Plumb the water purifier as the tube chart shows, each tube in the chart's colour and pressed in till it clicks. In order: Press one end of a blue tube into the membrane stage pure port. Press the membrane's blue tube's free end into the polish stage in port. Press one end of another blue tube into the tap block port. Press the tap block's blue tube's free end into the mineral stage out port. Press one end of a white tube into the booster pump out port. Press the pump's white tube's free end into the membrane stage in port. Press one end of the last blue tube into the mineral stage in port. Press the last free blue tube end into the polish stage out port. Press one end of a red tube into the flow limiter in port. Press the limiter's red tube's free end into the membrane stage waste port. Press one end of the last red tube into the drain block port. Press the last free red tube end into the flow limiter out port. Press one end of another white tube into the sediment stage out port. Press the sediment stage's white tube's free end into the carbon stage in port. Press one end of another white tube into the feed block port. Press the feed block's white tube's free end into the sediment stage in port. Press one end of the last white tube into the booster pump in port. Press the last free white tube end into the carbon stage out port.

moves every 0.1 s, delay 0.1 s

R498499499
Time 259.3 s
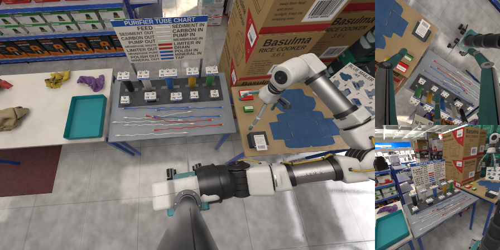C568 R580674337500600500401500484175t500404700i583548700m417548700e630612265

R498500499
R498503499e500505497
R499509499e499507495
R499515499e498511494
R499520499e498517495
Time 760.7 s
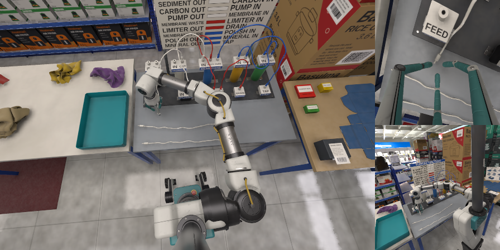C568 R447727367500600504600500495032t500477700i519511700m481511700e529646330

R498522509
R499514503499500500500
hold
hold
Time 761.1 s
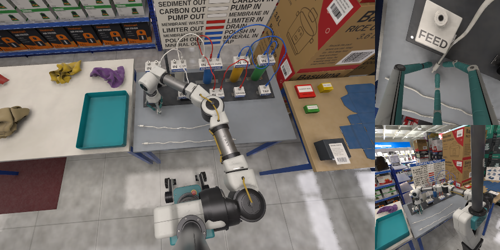C568 R446735371500600498600500496032t500477700i519511700m481511700e524652328

hold
hold
R500500498
R500501498
hold
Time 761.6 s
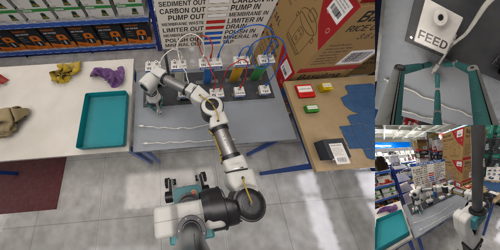C568 R446736371500600498600500496032t500477700i519511700m481511700e524652328

hold
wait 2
Rt500505500i496497500m505497500
hold
Rt500505500i496497500m505497500
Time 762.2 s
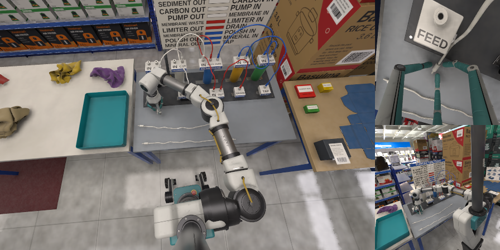C568 R446736371500600498600500496030t500478700i519511700m481511700e524653328

Rt500505500i495498500m505497500
Rt500505500i495498500m505497500
Rt500505500i495498500m505497500
Rt500501499i499499499m502499499
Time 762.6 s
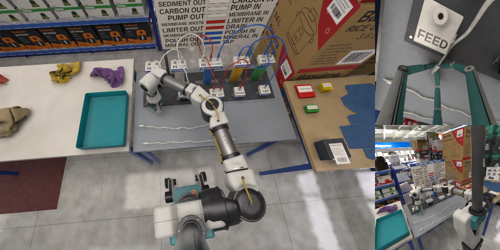C568 R446736371500600498600500496017t500485700i513508700m488507700e524653328

R499499499t500508497i491494496m510494496
Rt500516494i483489492m518488491
Rt500521492i478486490m523485489
Rt500521492i484486492m516485491
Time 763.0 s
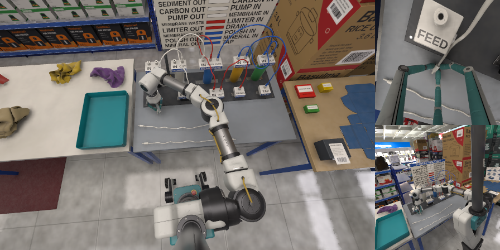C568 R446736371500600498600500496009t500486699i507506698m494507698e524653328

Rt500522492i486486493m513485493
Rt500520493m513484493
Ri487485493m512483493
hold
hold
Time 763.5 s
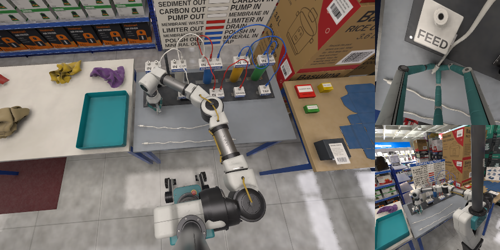C568 R446736371500600498600500496006t500486699i505505697m496506698e524653328

Ri488485493m511482493
R500492498502500500500t500525490i485482490m515480490
R500477498505499501500i484482490m515479490
R500459498510499501500
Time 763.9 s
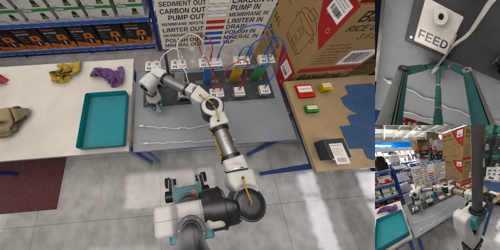C568 R446735371500600499600500496006t500486699i505505697m496505697e524652328

R499443499514498502500i485482491
R498437503517498502500e518454501
R498436509520497502500i486482491m513479491
R497439514521497502500
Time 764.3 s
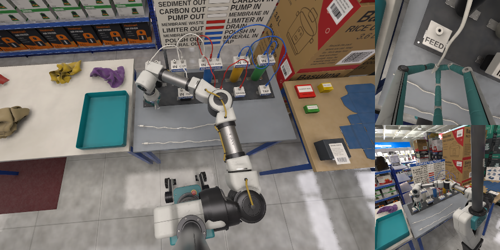C568 R446718373497599515600503498005t500485699i505504697m496505697e530641329

R496441517522497502500
R495442519523497502500i487482492m512478491
R495443519524497501500
R496443520524497501500
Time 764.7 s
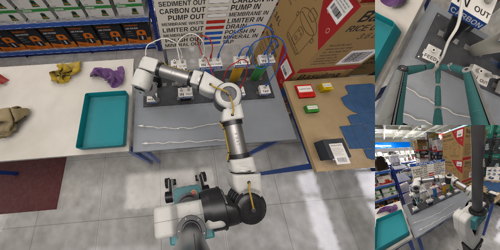C568 R445698381494592539600505503005t500485699i505504697m496504697e534626328

R495444520524497501500t500527489i488483492m510478491
R495446521524498501500
R495449523524498501500
R495458521520498501500i489482493m510479492
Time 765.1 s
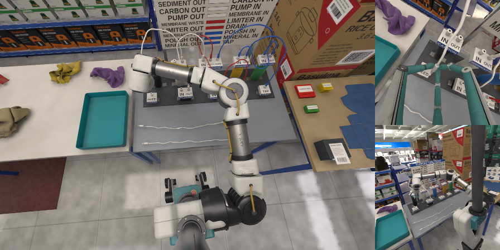C568 R443679390492578562600505507005t500484699i505503697m495503697e536615325

R497473514513499500500
R498487506
R499495501503500500500i490482492
hold
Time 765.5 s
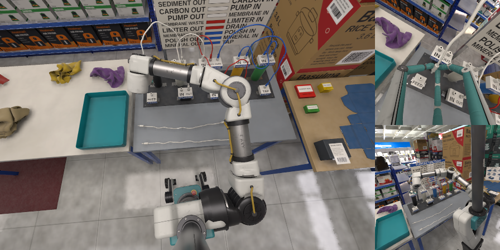C568 R442670395491568573600504509005t500484699i505503698m495503697e536610323

hold
R499498501501500500500t500528488i491481492m509480492
R497493514507499500500
R494489531515499500500
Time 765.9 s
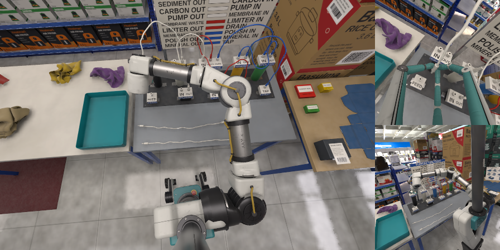C568 R442669396490567574599504509005t500484699i505503697m495503697e536609323

R492491547520498500500
R491498556522498500500
R491505559521498500500
R492509556520499500500
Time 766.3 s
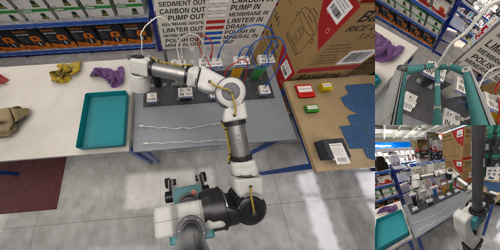C568 R440666412489550586599502511005t500484699i505502697m495503697e532611323

R494514540514499501500
R495516521509499501500
R497512507
R499506501
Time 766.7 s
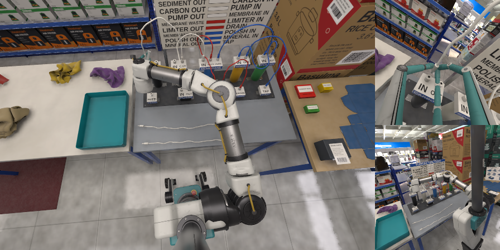C568 R438670425488537592599501513005t500484699i505502697m495503697e527618324

hold
hold
hold
hold
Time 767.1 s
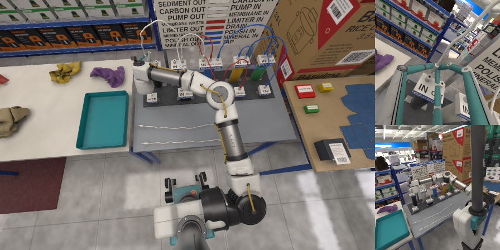C568 R438671426488536593599501513005t500484699i505502697m495503697e527619325

R501501498496501500500
R501504498493501501500
R501507498493501501500
R500510499t500530488i491482493m508481493
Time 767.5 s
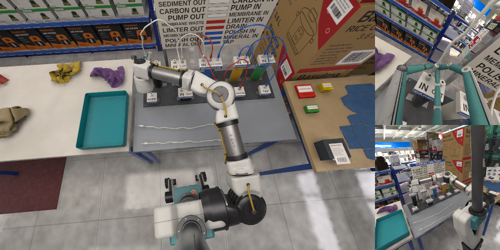C568 R439672426488540591599502512005t500484699i505502697m495503697e527620325

R499509500
R499507502
R499505501
R500505499
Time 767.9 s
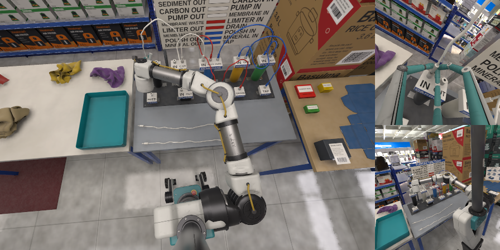C568 R439676426488542590599502512005t500484699i505503697m495503697e527621325

hold
hold
hold
hold
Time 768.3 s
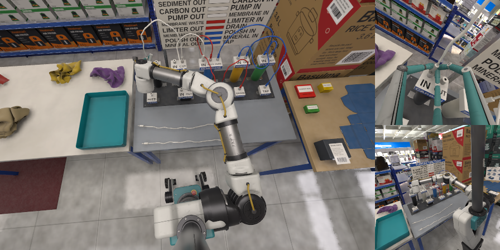C568 R439677426488542590599502512005t500484699i505503697m495503697e527622326

Rt500541480i486479489m513478490
R499500498t500549473i475473481m524472482
R499504498t500546476i473472480m526471481
R499508498t500543478m526469481
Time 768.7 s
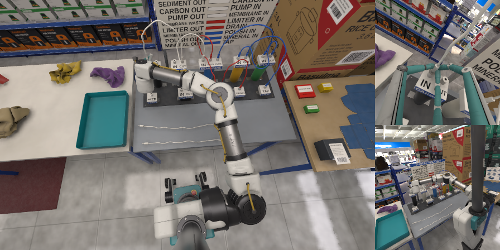C568 R439677426488542590599503512004t500485698i504504697m496504697e527622326

R499512498i474471481m525469481
R499515499i475471481m524469482
R499516499e496508501
R499517498m521469483e496508501
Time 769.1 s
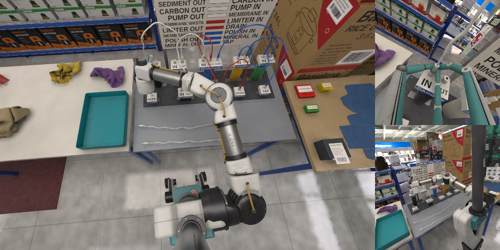C568 R439679427488541590599503512004t500484698i506502697m498503697e526624327

R500516498e495506501
Rt500541481i458479473m536477474
Rt500541482i455480472m532478477
Rt500541482i455480472m531478477
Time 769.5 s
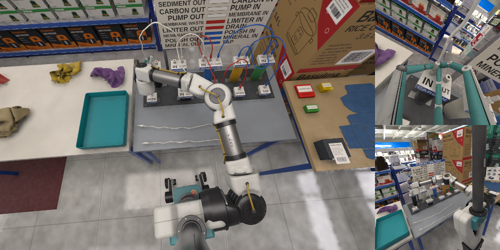C568 R438681427488541590599503512008t500484698i510501698m505503694e525624327

Rm528476478
R501508498i455479471m529477478
R501506498t500523492i473487487m517486490
R501502498t500502499i497499499m502499499
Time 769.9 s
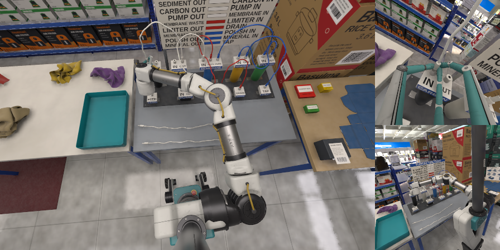C568 R438681427488541590599504512009t500485698i511501698m506504694e526624327

R501499498t500499500i500501500m499500500
Rt500499500i500501500m498500501
R500496498t500499499i500501499m497500500
hold
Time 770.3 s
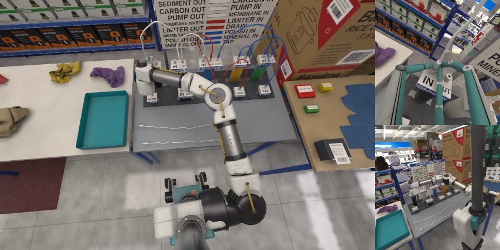C568 R439682426488542590599503512013t500482698i513502699m505505694e526624326

R499491498503500499500t500501500
R497478497508499499500i499500500
R497471497511499499500t500498501i496502500m491498504
R497477497t500502499i491499497m496495502
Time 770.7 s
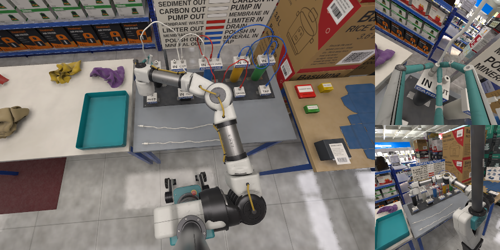C568 R439678426488538592599501512012t500482698i513503699m502506694e526622325

R498489498505500500500t500504499i493500498m493498502
R498496498502500500500t500502501i506505501m487505502
Rm487507503
Ri507504502m487506503
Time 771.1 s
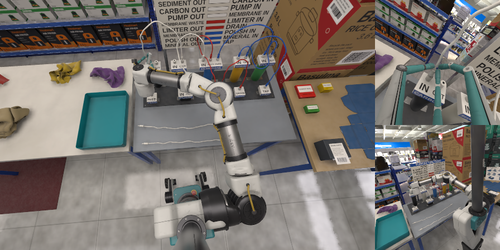C568 R438673426488533594599500513014t500483699i511506698m490507698e526620325

R499499499m496502501
Rt500501500i500500501m501499500
Rt500504500i496498500m505497499
Rt500504500m505497500
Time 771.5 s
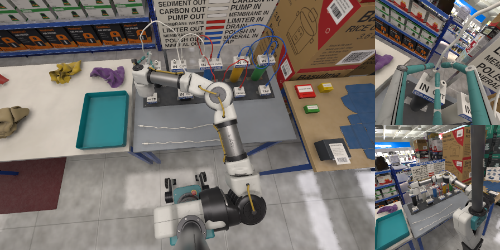C568 R438673426488533594599500513022t500483699i515509700m484509700e525620325

Rt500504500i495497500m504498500
Rt500505500i496498500m504498500
Ri496498500m500500499
Rt500505500i496497500m499500500
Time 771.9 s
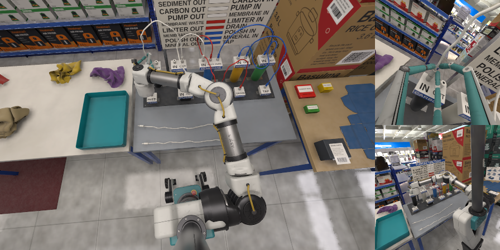C568 R438673426488533594599500513012t500488700i509505700m488508700e525620325

Rt500506500i496497500
Rt500506500i495497500
Rt500508499i494496499
Rt500503499i493495499
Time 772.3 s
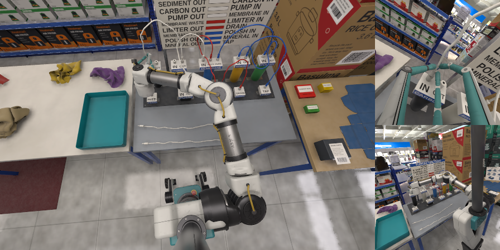C568 R438673426488532594599500513011t500490701i509506701m487509700e525620325

Rt500512495i487492494m510493496
hold
hold
Rt500512496m506494498
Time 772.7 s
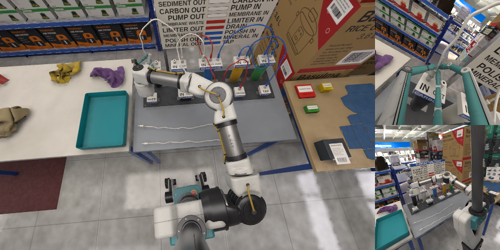C568 R438673426488532594599500513005t500491701i507505700m494507698e525620325

R500500499t500513496i487491495m503494499
Rt500514495i485490494m505494498
Rt500515494i484490493m506493497
Rt500516494i483489492m507492496
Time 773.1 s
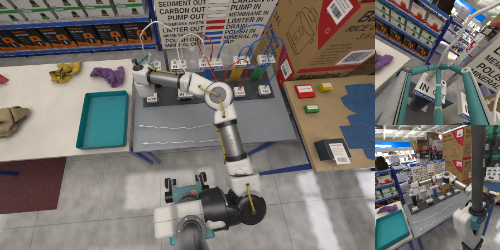C568 R438673426488532594599500513003t500491701i507505700m496506697e526620325

R499501499t500517494i481488492m508492496
Rt500518493i480487491m509491495
R500503499t500519492i479487490m510490495
R500505499t500520492i478486489m511490494
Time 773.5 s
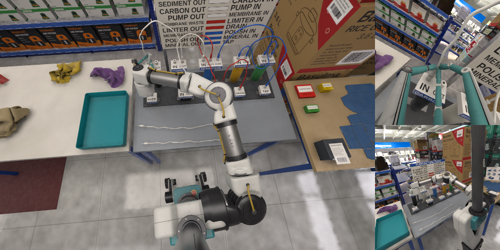C568 R438673426488532594599500513003t500492700i507505700m497506697e525620325

R500508499t500521491i476485488m512489493
R500510499t500522491i475484488m513488493
R499513499t500523490i474484487m513488493
R499516499t500524490i473483486m513487493
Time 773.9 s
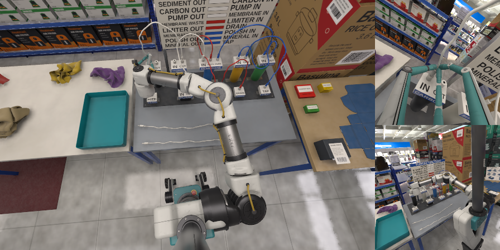C568 R438674426488532594599501513001t500492700i507505700m500505695e525621326

R499516499t500525489i471482485m514487492
Rt500526488i470482484m515486491
R500513500t500528488i469481483m516485491
Rt500529487i468481482m517485490
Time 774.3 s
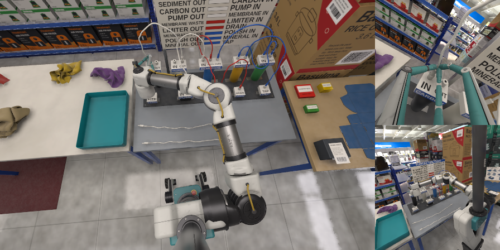C568 R438676427488531594599501513001t500492700i507505700m501505695e525622327

Ri466480481m518484489
Rt500531486i465479480m519483488
R500509500t500532485i464478479m520483487
R500506500t500533485i463478478m522482487
R501502500t500534484i462477477m523481486
R501498500i461476476m524481485
R501496499t500535483i459476475m525480484
